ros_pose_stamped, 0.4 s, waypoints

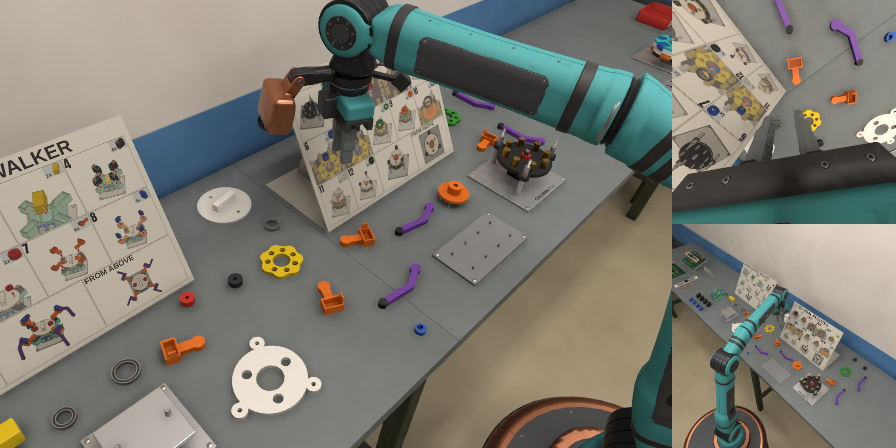R 618 399 199, 0 0 -100, -100 9 0, 27. Base. Camera -38 772 741, 63 -36 -69, -43 -90 7
pose: {position: {x: 0.6180, y: 0.3988, z: 0.1988}, orientation: {x: 0.675, y: -0.738, z: 0.001, w: 0.000}}
gripper: {position: 0.0270}
base: {forward: 0.0000, left: 0.0000, turn_left: 0.000}

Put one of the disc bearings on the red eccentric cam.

pose: {position: {x: 0.6478, y: 0.4720, z: 0.2017}, orientation: {x: 0.670, y: -0.742, z: 0.001, w: 0.000}}
base: {forward: -0.0001, left: 0.0000, turn_left: 0.000}
